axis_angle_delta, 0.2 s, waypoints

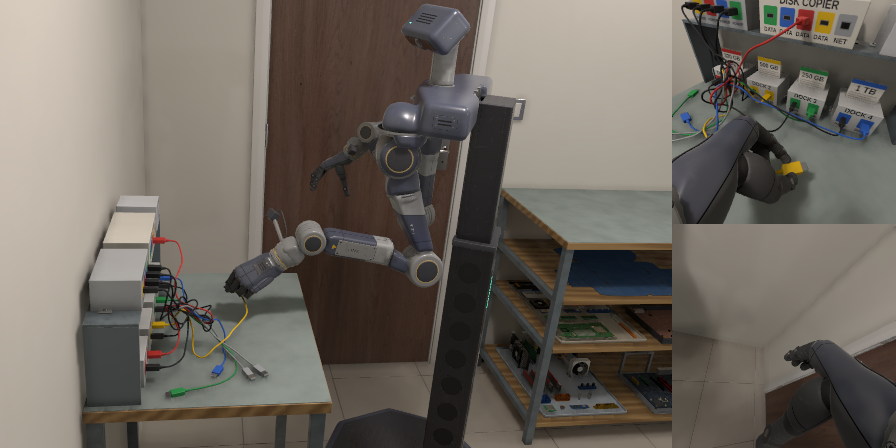R 390 -279 134, 0 0 -100, 100 0 0, 96, tips 15 -12 123, 21 106 124, 4 106 125, -13 107 122, -28 104 102. L 423 376 66, 59 -25 -77, -38 -93 0, 5, tips 15 -32 124, 16 -58 126, 7 -45 63, -10 -43 56, -22 -42 51. Base. Camera -224 1760 834, 26 -90 -36, -95 -30 8

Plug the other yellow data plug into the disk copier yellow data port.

right position: 0.0 0.0 0.0
left position: 0.6 0.7 2.7; rotation: 0.00 0.01 1.00 9.0; gripper: 0.0; thumb: 0.2 -1.3 -0.4; index: 0.2 1.2 -0.4; middle: 0.0 0.0 0.0; ring: 0.0 0.1 0.0; little: 0.0 0.0 0.0
